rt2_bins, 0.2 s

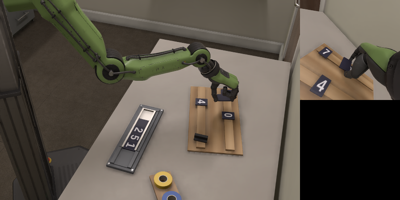R 626 -286 74, 2 -3 -100, 95 -30 3, 26, tips 15 18 124, 15 74 125, 6 45 66, -10 41 58. Base. Camera 95 -1191 946, 21 73 -65, 96 -28 -1

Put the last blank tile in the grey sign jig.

0 94 121 129 124 131 124 227 128 128 128 128 128 128 128 128 128 128 128 128 128 128 128
